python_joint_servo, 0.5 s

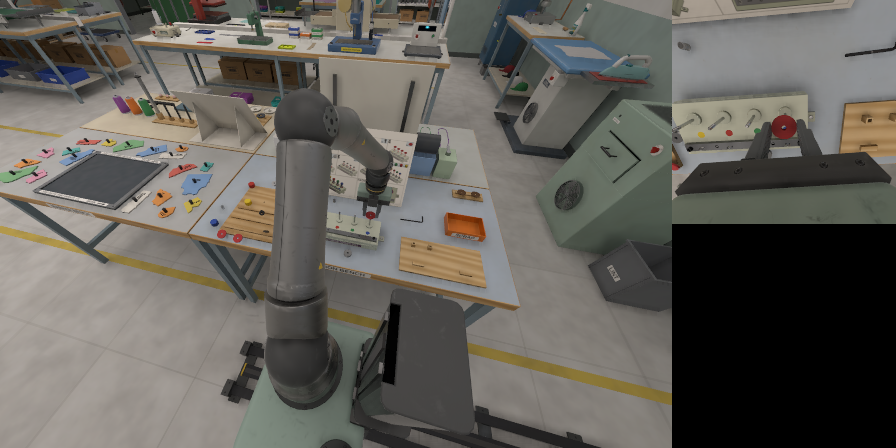R joints 76 39 -29 102 25 46 -29, -30 -518 107, 1 0 -100, -100 -2 -1, 35. Torso joints 509. Base. Camera -49 76 736, 16 -62 -77, -97 -25 0
arm.servo_j([1.327, 0.673, -0.509, 1.779, 0.444, 0.804, -0.509])
arm.gripper.move(0.035)
torso.move(0.509)
base.move(0.000, 0.000, 0.000)

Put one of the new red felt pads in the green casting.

arm.servo_j([1.333, 0.682, -0.505, 1.782, 0.448, 0.792, -0.516])
arm.gripper.move(0.028)
